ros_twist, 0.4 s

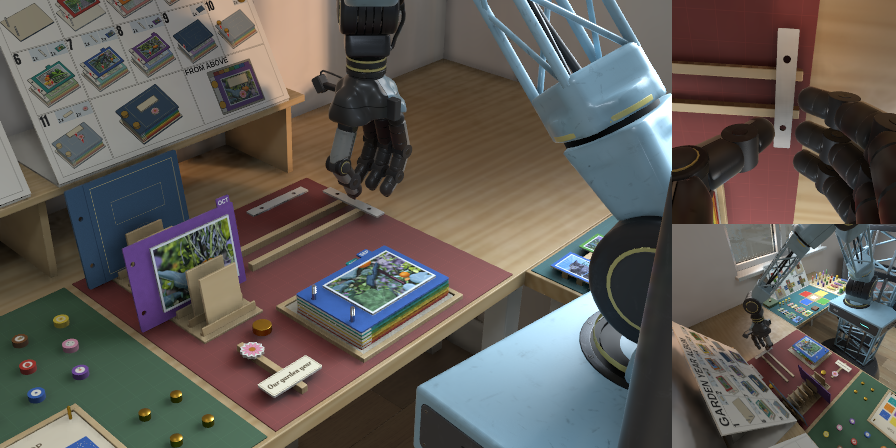R 669 -119 60, -1 2 -100, 12 -99 -2, 17, tips 0 -20 176, 30 20 178, 0 20 178, -30 20 178. Camera -335 735 747, 68 -54 -50, -62 -78 0

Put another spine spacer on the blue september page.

twist: {linear: {x: 0.004, y: 0.000, z: -0.002}, angular: {x: -0.01, y: 0.00, z: 0.00}}
gripper: {position: 0.017}
thumb: {thumb_x: 0.000, thumb_y: 0.000, thumb_z: 0.000}
index: {index_x: 0.000, index_y: 0.000, index_z: 0.000}
middle: {middle_x: 0.000, middle_y: 0.000, middle_z: 0.000}
ring: {ring_x: 0.000, ring_y: -0.003, ring_z: 0.000}
